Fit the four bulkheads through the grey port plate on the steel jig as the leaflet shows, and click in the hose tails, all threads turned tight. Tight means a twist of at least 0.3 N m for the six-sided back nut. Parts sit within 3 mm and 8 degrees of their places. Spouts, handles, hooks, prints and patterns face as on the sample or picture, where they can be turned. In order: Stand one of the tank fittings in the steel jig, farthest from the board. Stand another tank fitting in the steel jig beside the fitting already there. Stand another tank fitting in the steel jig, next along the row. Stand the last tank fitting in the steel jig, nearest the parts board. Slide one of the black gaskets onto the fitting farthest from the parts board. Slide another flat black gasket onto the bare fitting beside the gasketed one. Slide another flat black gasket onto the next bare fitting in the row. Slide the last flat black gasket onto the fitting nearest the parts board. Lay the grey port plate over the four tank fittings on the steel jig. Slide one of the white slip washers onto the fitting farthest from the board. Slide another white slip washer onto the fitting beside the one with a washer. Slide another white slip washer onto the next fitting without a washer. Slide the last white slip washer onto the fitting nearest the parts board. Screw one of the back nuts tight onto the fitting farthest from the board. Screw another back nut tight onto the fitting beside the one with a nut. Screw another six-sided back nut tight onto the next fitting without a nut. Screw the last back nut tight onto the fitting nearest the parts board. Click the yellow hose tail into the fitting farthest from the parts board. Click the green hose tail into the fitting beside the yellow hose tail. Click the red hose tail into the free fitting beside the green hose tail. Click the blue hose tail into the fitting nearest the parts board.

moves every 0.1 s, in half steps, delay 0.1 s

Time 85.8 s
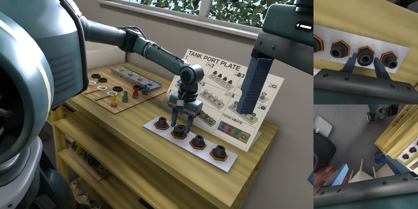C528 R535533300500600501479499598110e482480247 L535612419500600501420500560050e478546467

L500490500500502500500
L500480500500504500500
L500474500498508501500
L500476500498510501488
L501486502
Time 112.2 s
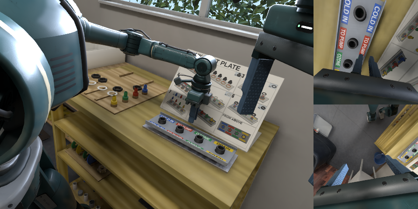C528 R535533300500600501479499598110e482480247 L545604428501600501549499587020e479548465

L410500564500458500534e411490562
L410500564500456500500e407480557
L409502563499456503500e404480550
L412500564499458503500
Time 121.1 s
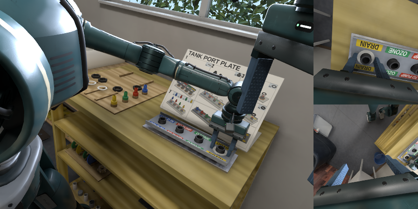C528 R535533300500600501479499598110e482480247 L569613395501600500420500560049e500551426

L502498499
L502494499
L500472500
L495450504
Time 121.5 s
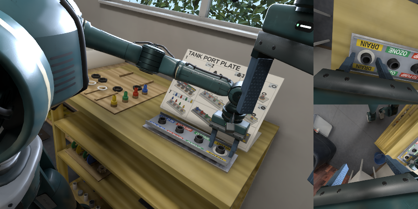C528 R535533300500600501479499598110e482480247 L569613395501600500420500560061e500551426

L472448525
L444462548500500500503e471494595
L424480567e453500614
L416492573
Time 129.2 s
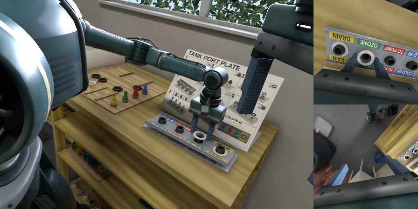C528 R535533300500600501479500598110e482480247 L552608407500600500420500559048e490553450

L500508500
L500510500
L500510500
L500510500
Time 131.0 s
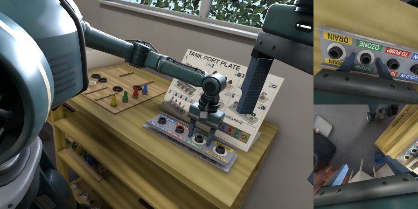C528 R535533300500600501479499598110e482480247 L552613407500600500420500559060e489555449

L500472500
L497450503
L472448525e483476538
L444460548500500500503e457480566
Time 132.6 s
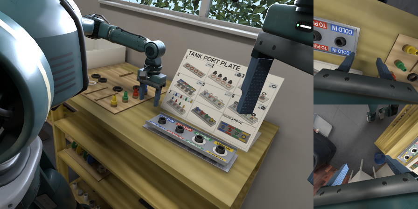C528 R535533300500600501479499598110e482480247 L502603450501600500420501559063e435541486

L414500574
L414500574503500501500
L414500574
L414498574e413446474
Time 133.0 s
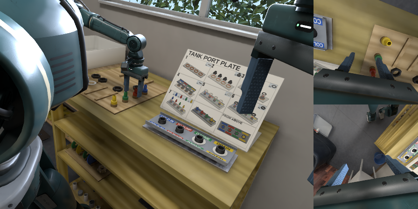C528 R535533300500600501479499598110e482480247 L484603466500600500419500559063e413529486

L414498574e419452469
L414498574
L411500573501502502500
L413500572
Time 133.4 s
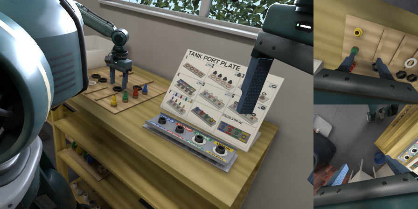C528 R535533300500600501479499598110e482480247 L466603481501600500419501559063e396518480

L414498574
L414498574e459480470
L413500572e465490474
L413504572
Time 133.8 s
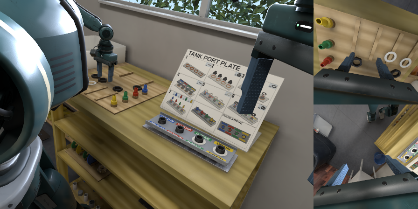C528 R535533300500600501479499598110e482480247 L448603496500600500420500560063e386511473

L420520567501500502500
L432540555
L460556534
L484556513
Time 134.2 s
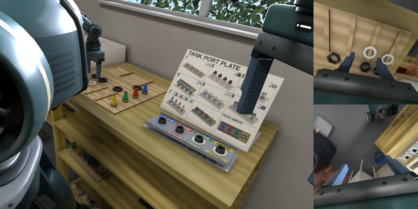C528 R535533300500600501479499598110e482480247 L432607510500600500420500560063e382511470

L499534503
L500512500
hold
hold
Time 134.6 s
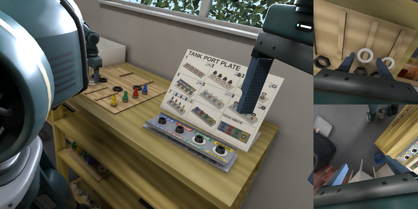C528 R535533300500600501479499598110e482480247 L430615512500600500420500560063e385514473

L504512498
L503522497500500500482
L501518497
hold
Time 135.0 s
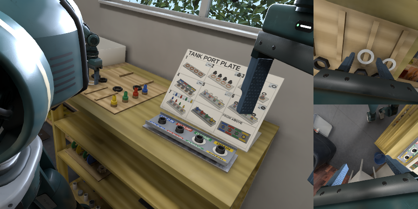C528 R535533300500600501479499598110e482480247 L430617511500600500420500560059e386514473

L500500500
hold
hold
L500482500500500500496
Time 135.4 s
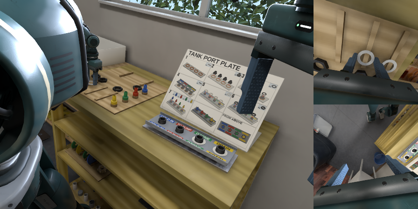C528 R535533300500600501479499598110e482480247 L430618511500600500420500560049e386514474

L502458499
L509432492
L524420479e477480477
L549444457
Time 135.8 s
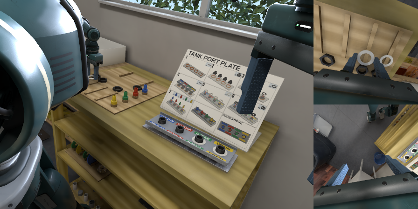C528 R535533300500600501479500598110e482480247 L431608510500600500420500560048e383512471

L575478437
L590500425
L591504424
L589502423499500498500
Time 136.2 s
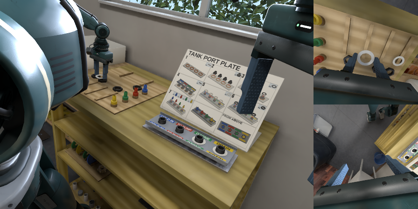C528 R535533300500600500479500598110e482480247 L446603497499600500420499560048e385510472

L587502424
L589502423e550540535
L589502423e557550537
L590502425497500499500
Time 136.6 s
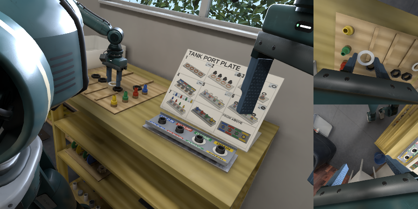C528 R535533300500600501479500598110e482480247 L465603481500600500420499560048e394516479

L588500426
L587502424
L589502423
L589502423
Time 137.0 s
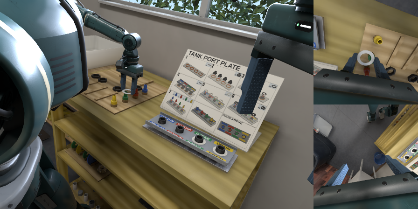C528 R535533300500600501479500598110e482480247 L483603465500600500420500560048e410528485

L587500424
L587500424e609550495
L587502424
L589502423499498498500
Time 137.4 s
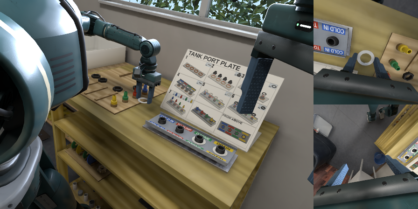C528 R535533300500600500479500598110e482480247 L501603449500600500420500560048e433540487

L587502424
L587500424
L587500424
L587502424
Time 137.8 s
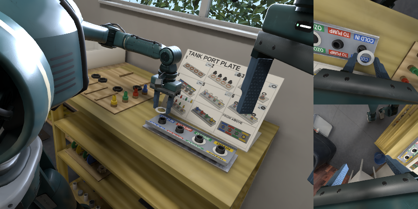C528 R535533300500600500479500598110e482480247 L519603433500600500420500559048e456548480

L582508428
L562522447
L537534469
L516526487
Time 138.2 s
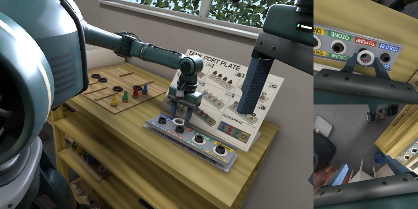C528 R535533300500600501479500598110e482480247 L534606420500600500420500559048e474553468

hold
L500500500
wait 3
L500502500
L500506500
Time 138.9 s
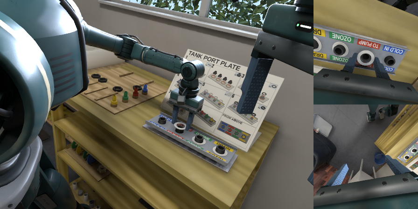C528 R535533300500600501479500598110e482480247 L536608419500600500420500559048e476555466

L500510500
L500512500
L500512500
L500510500
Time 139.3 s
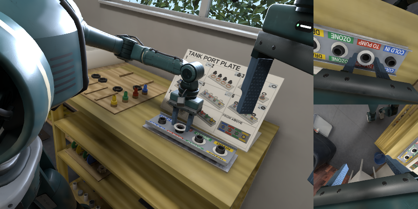C528 R535533300500600501479499598110e482480247 L536610419501600500420500559048e475555465

L500510500
L500510500
L500510500
L500510500e502498499
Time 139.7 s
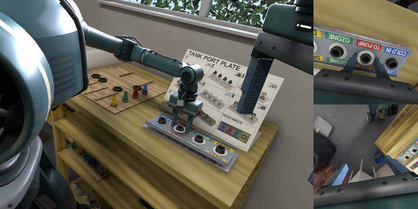C528 R535533300500600501479499598110e482480247 L536612419500600500420500559048e475556465

L500508500e501494502
Le501494502
hold
hold
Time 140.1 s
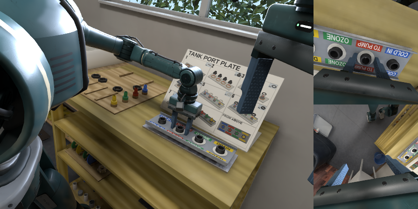C528 R535533300500600501479500598110e482480247 L536614419500600500420500559048e475556465

L500500500500500500512
hold
hold
hold
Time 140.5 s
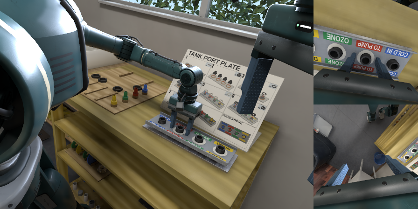C528 R535533300500600501479500598110e482480247 L536614419500600500420500559060e475556465

L500486500
L500460500
L486446513
L459452537
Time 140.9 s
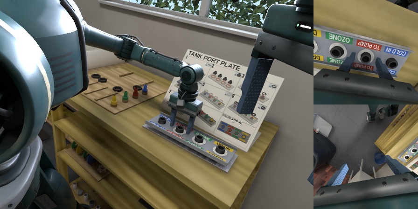C528 R535533300500600501479499598110e482480247 L536610419500600500420500559060e476554466

L434470559500500500503
L421486571
L417496575
L417498575
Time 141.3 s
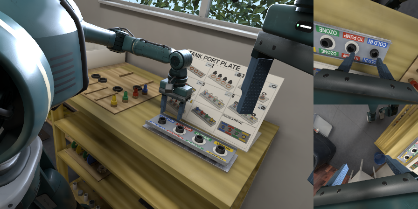C528 R535533300500600501479499598110e482480247 L524603430501600500420501559063e463550476

L417500575
L417500575
L417500575501500502500
L417500575
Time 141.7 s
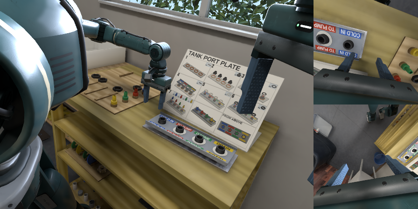C528 R535533300500600501479499598110e482480247 L506603445501600500420501559063e441544485

L416500573
L415498576
L415498576
L415500576
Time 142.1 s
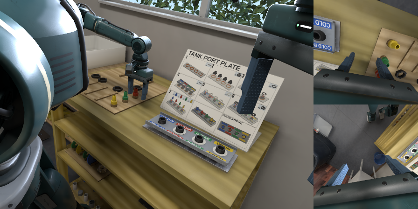C528 R535533300500600501479499598110e482480247 L489603461500600500420501559063e419533487

L417500575e414444476
L417498575
L417498575503502501500
L415500576
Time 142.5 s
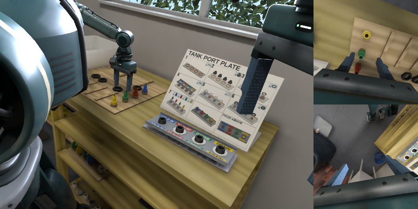C528 R535533300500600501479499598110e482480247 L471603477501600499419501559063e401521482

L415500576
L415498576
L414498574e459480470
L416498573
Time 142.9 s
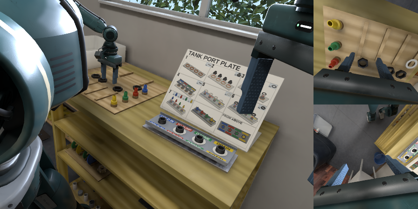C528 R535533300500600501479499598110e482480247 L454603493500600500420500560063e389512475

L417498575
L415498576501500502500
L414500574
L416500573
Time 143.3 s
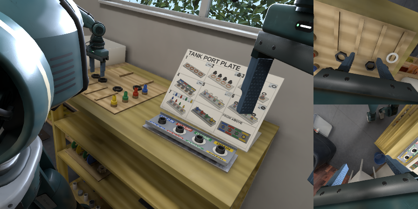C528 R535533300500600501479499598110e482480247 L436603508501600500420501560063e383509470

L421512569
L427532564
L446550547
L473558524
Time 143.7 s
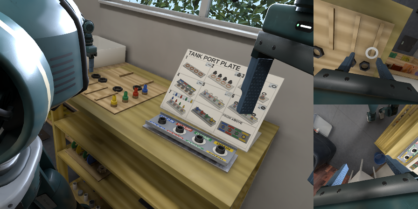C528 R535533300500600501479499598110e482480247 L419606523501600500420501560063e382512470

L492546506501500502500
L500522500
hold
hold
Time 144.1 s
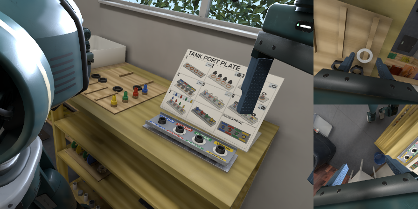C528 R535533300500600501479499598110e482480247 L416615526500600500420500560063e384516473

L502506499
L504514498
L506518498
L504514498
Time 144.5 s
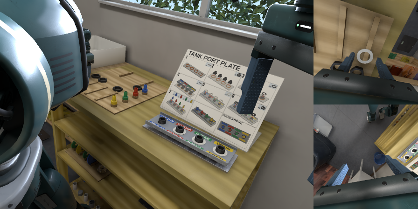C528 R535533300500600501479499598110e482480247 L416616526500600500420500560063e385517473

L500508500
hold
L500500500
L500500500500500500482
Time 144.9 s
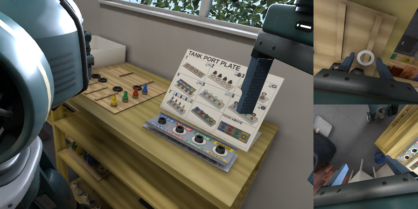C528 R535533300500600501479500598110e482480247 L417618526500600500420500560063e386518474

L500500500
hold
hold
hold
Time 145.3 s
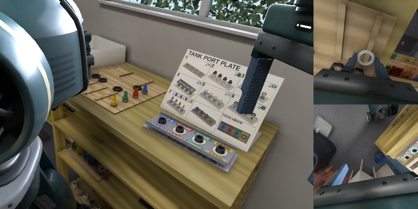C528 R535533300500600501479500598110e482480247 L417618526500600500420500560049e386518474

hold
L500500500500500500496
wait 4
L500480500
L502458499
L509432492e475478478
L522420480
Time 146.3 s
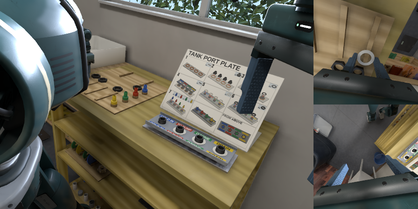C528 R535533300500600501479500598110e482480247 L417614526500600500420500560049e384516473

L547444456
L572478434
L587500424
L587502424
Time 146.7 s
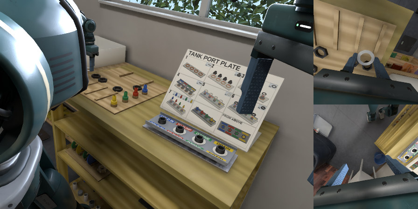C528 R535533300500600501479500598110e482480247 L426603517500600500420499560049e381510469

L586502422
L586502422499500498500
L586502422e525518522
L586502422
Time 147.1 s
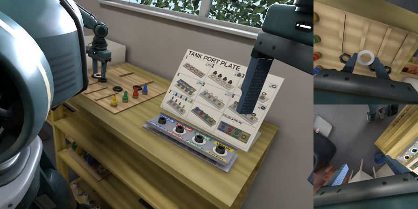C528 R535533300500600500479500598110e482480247 L444603501499600501420499560049e386509472

L587502424
L586502422497500499500
L586502422
L586502422
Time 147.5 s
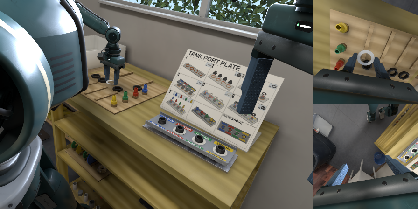C528 R535533300500600500479500598110e482480247 L461603484500600500420500560049e394515478

L586502422
L586502422
L586500422
L584500423
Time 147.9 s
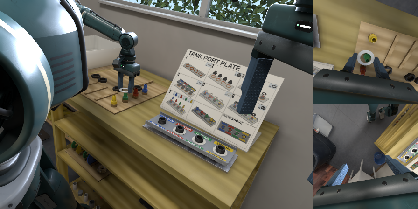C528 R535533300500600500479500598110e482480247 L479603468499600500420499560049e409526485

L584502423
L586502422
L586500422499498498500e610548488
L586500422e612544476
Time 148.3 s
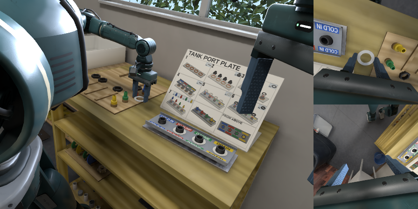C528 R535533300500600500479500598110e482480247 L497603452499600500420499560049e431541487

L584502423e607538470
L579510425498500501500
L559524444
L535534465
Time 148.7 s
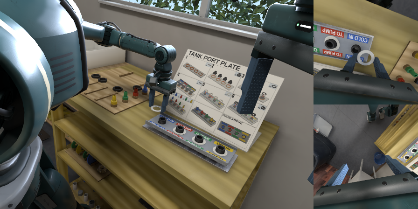C528 R535533300500600500479500598110e482480247 L515604436500600500420499559049e454549480

L513528486
hold
hold
hold
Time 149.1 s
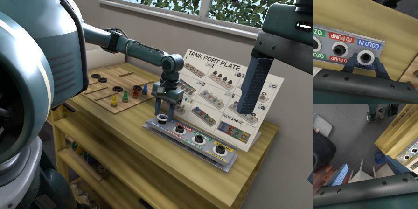C528 R535533300500600500479500598110e482480247 L519609431500600500420500559049e459552477

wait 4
L500502500
L501506502
L501510502
L500510500
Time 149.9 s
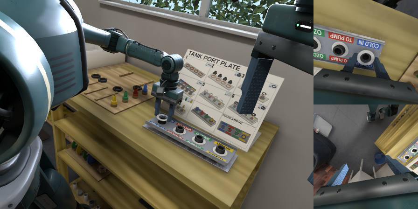C528 R535533300500600501479499598110e482480247 L519609431500600500420500559049e459552477

L500510500
L500510500
L500510500
L500510500
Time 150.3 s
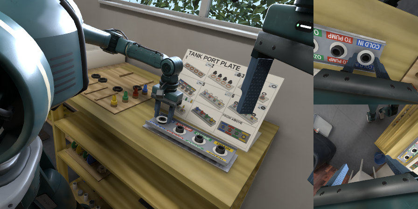C528 R535533300500600501479499598110e482480247 L519611431500600500420500559049e459553477

L500510500
L500510500
L500508500
hold
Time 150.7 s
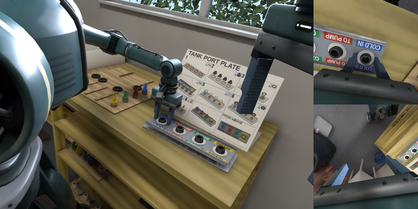C528 R535533300500600501479499598110e482480247 L519613431500600500420500559049e459554477

hold
hold
L500500500500500500512
hold
hold
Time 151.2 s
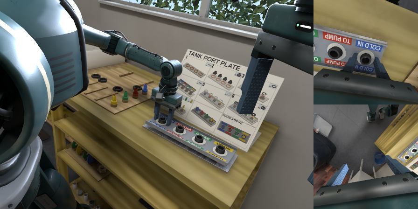C528 R535533300500600501479499598110e482480247 L519614431500600500420500559051e459554477

hold
L500486500
L500462500
L494448518
